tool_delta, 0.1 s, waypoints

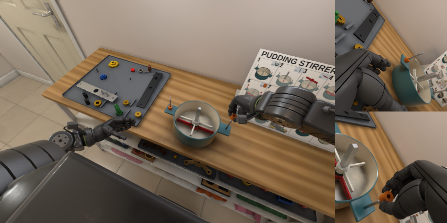R 225 415 282, 0 100 1, -10 -1 100, 10, tips 13 26 104, 20 49 106, 5 48 105, -9 36 48, -19 35 43. L -140 461 261, 99 3 -12, -10 -36 -93, 81, tips 13 10 103, 18 -89 104, 3 -90 105, -11 -90 102, -24 -88 86. Base. Camera 588, 0 81 59, 100 0 0

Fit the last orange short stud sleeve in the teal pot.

R499500507500500500490t501507498i499495497m500497499r500500499l501501499 L500500500500499500500 B500500500
